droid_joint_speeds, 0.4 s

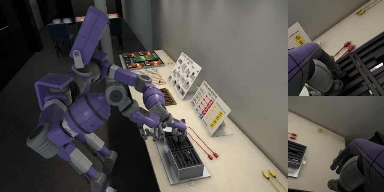R joints 111 68 -54 102 78 -85 22, 538 -325 368, -1 0 -100, 99 15 -1, 20, tips 15 29 124, 24 65 125, 7 64 125, -10 40 66. L joints 98 5 -83 71 32 -88 93, 616 -31 113, 2 -2 -100, -90 -44 -1, 5, tips 16 -36 124, 24 -57 125, 6 -57 124, -10 -43 55. Torso joints 404. Base. Camera 701 -896 883, -26 83 -49, 96 26 -6

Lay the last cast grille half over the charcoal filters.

[0.00, 0.00, 0.00, 0.00, 0.00, 0.00, 0.00, 0.79, 0.000, 0.000, 0.000, 0.000, 0.000, 0.000, 0.000, 0.000, 0.000, 0.000, 0.000, 0.000, -0.02, -0.01, -0.01, 0.00, -0.02, 0.02, 0.01, 1.00, 0.000, 0.000, 0.000, 0.000, 0.000, 0.000, 0.000, 0.000, 0.000, 0.000, 0.000, 0.000, 0.000, 0.000, 0.000, 0.000]
